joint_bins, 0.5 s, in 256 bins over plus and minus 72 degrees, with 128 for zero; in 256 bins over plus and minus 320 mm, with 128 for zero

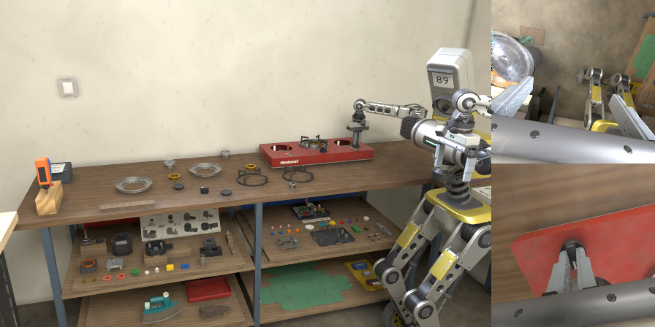R joints 93 134 -88 98 -91 95 -127, 76 -633 108, -1 0 -100, 100 1 -1, 11. L joints 0 125 26 105 131 -102 28, 321 346 344, 0 0 -100, 0 -100 0, 110. Torso joints 370. Base. Camera 1204 1291 789, -23 -91 -35, -97 25 1

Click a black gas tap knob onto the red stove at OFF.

133 128 121 128 124 126 128 1 128 128 128 129 128 129 128 255 129 128 128 128
